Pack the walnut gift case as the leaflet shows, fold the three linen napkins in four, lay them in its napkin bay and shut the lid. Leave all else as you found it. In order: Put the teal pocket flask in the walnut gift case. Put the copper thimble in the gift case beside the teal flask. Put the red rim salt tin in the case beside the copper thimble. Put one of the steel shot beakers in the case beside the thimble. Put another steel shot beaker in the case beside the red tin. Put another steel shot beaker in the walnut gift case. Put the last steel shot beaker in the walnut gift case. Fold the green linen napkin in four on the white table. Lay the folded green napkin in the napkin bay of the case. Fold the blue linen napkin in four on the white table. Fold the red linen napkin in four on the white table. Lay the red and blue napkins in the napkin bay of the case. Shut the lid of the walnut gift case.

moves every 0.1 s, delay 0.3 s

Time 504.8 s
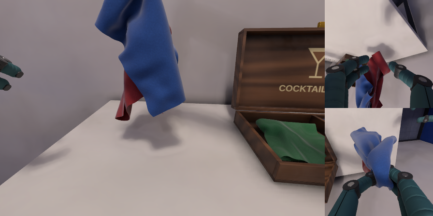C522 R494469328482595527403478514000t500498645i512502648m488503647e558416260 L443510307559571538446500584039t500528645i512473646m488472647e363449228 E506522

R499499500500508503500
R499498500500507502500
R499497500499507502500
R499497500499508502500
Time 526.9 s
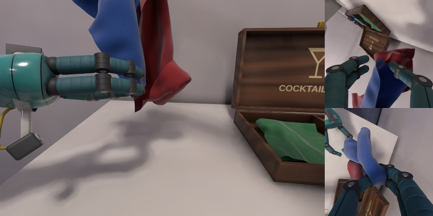C522 R489460327490593536476462590000t500498645i512504648m488502646e547409253 L487516307587515547452546575039t500528645i512473646m488472647e370507243 E506522

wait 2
Lt500496500i500504500m500505499
Lt500495500m500506499
Lt500495500i500504500m500506500
Lt500495500i500504500m500505500
Lt500495500i500504500m500505500
Lt500495500i500504500m500505500
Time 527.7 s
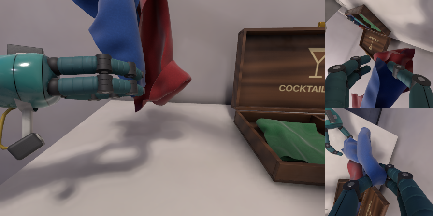C522 R489460327490593536476462590000t500498645i512504648m488502646e547409253 L487516306587515547452545575030t500524645i512476646m488477646e370507243 E506522

Lt500495500i500504500m500505500
Lt500495500i500504500m500505500
Lt500495500i500504500m500505500
Lt500495500i500504500m500505500
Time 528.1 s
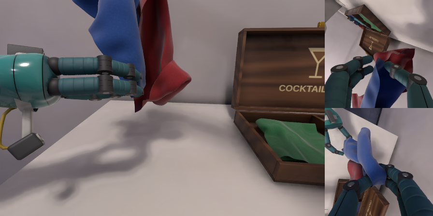C522 R489460327490593536476462590000t500498645i512504648m488502646e547409253 L487516306587515547452545575019t500518645i512481646m488483647e370507243 E506522

Lt500495500i500504500m500505500
Lt500495500i500504500m500505500
Lt500495500i500504500m500505500
Lt500495500i500504500m500505500
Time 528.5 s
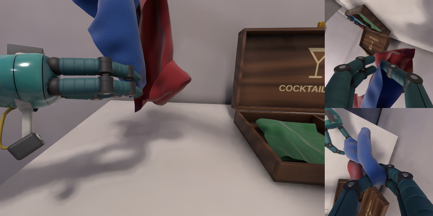C522 R489460327490593536476462590000t500498645i512504648m488502646e547409253 L487516306587515547452545575007t500512645i512486646m488489647e370507243 E506522

Lt500495500i500504500m500505500
Lt500495500i500505500m500506500
Lt500495500i500505500m500506499
Li500505500
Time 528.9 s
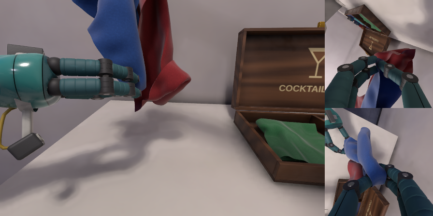C522 R489460327490593536476462590000t500498645i512504648m488502646e547409253 L487516306587515547452545575000t500506646i512490646m488494647e370507243 E506522

Lt500498499i500505500m500504498
Li500506499
Lt500493497i500504498m500507497
Lt500483492i500510495m500514494
Lt500475486i500516491m500521489
Lt500474484i500519490m500523488
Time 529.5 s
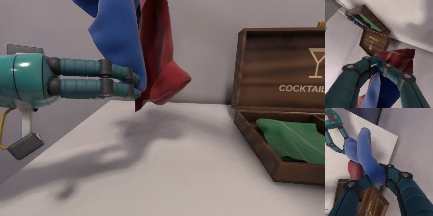C522 R489460327490593536476462590000t500498645i512504648m488502646e547409253 L487516306587515547452545575000t500506647i512495647m488494648e370507243 E506522

Li500519490
hold
L500500500
hold
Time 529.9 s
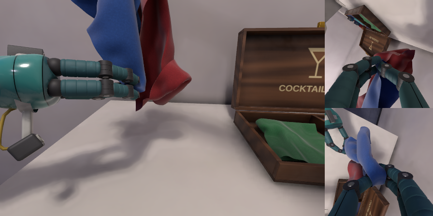C522 R489460327490593536476462590000t500498645i512504648m488502646e547409253 L487516306587515546452546575000t500501645i512497646m488495648e370507243 E506522

hold
hold
hold
hold
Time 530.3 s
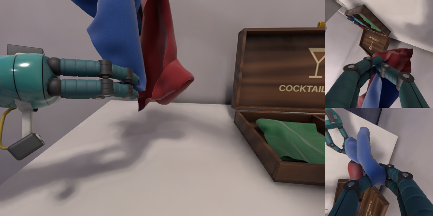C522 R489460327490593536476462590000t500498645i512504648m488502646e547409253 L487516306587515547452545575000t500501645i512498645m488495648e370507243 E506522

hold
hold
hold
hold
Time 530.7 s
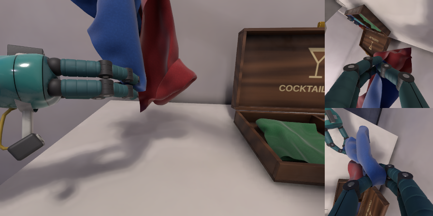C522 R489460327490593536476462590000t500498645i512504648m488502646e547409253 L487516306587515547452545575000t500501645i512498645m488495648e370507243 E506522

hold
hold
hold
hold
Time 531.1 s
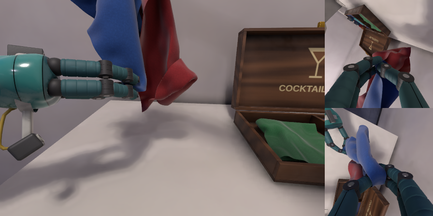C522 R489460327490593536476462590000t500498645i512504648m488502646e547409253 L487516306587515547452545575000t500501645i512498646m488495648e370507243 E506522

hold
hold
hold
hold
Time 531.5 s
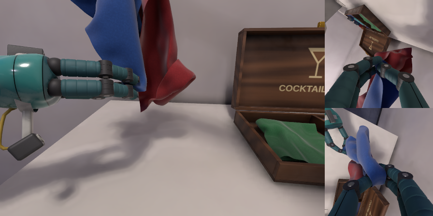C522 R489460327490593536476462590000t500498645i512504648m488502646e547409253 L487516306587515547452545575000t500501645i512498646m488495648e370507243 E506522

hold
hold
hold
hold
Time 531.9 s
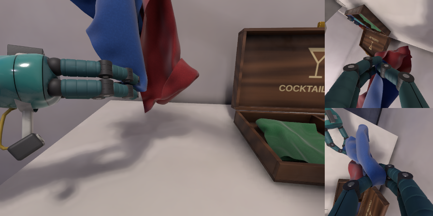C522 R489460327490593536476462590000t500498645i512504648m488502646e547409253 L487516306587515547452545575000t500501645i512498646m488495648e370507243 E506522

hold
hold
hold
hold
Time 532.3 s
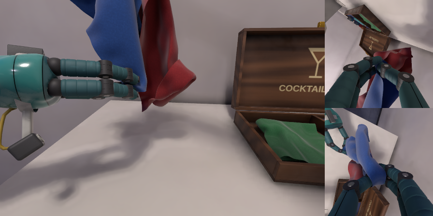C522 R489460327490593536476462590000t500498645i512504648m488502646e547409253 L487516306587515547452545575000t500501645i512498646m488495648e370507243 E506522

hold
hold
hold
hold
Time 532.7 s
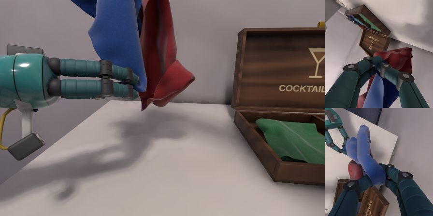C522 R489460327490593536476462590000t500498645i512504648m488502646e547409253 L487516306587515547452545575000t500501645i512498646m488495648e370507243 E506522

hold
hold
hold
R501502500 L499499500500501501500
